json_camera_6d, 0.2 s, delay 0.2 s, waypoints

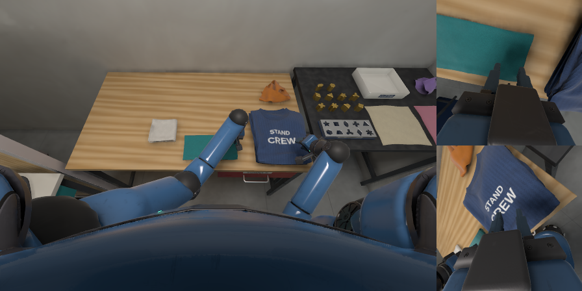R 382 -9 771, -1 -14 99, 70 70 10, 30. L 62 -25 864, -8 36 93, 100 3 7, 38. Base. Head 0 63. Camera 1647, 0 -46 -89
{"right": {"position": [0.382, -0.009, 0.771], "rotation": [0.709, -0.699, -0.093, 0.705, 0.702, 0.101], "gripper": 0.030}, "left": {"position": [0.062, -0.025, 0.864], "rotation": [0.002, -0.933, 0.360, 0.997, 0.030, 0.073], "gripper": 0.038}, "base": [0.000, 0.000, 0.000], "head": [0.001, 1.098]}

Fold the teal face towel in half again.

{"right": {"position": [0.382, -0.009, 0.771], "rotation": [0.709, -0.699, -0.093, 0.705, 0.702, 0.101], "gripper": 0.030}, "left": {"position": [0.081, -0.020, 0.884], "rotation": [0.001, -0.934, 0.358, 0.997, 0.028, 0.071], "gripper": 0.038}, "base": [0.000, 0.000, 0.000], "head": [0.005, 1.099]}
